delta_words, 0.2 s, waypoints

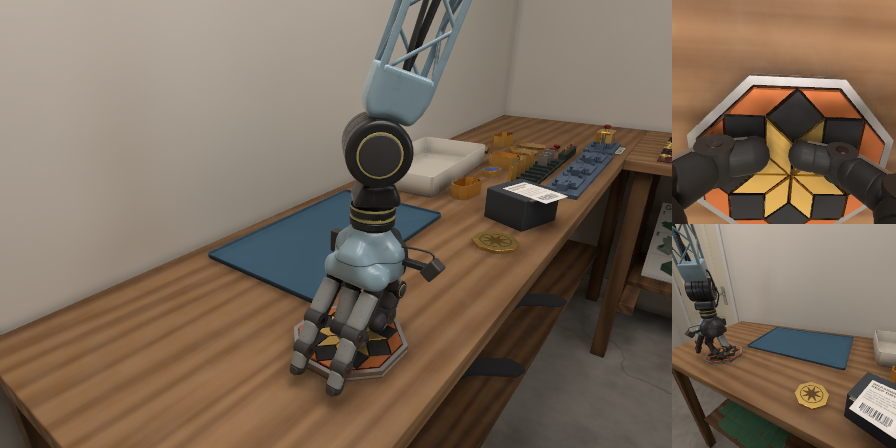R 38 425 555, -3 100 -3, -62 -4 -78, 13, tips 0 -23 158, 30 113 166, 0 13 161, -30 113 166. Camera 445, -1 41 91, 100 2 0

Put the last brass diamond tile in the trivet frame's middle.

R right 0 tipaway 0 close 2t500501499i500501499m500499500r500501499
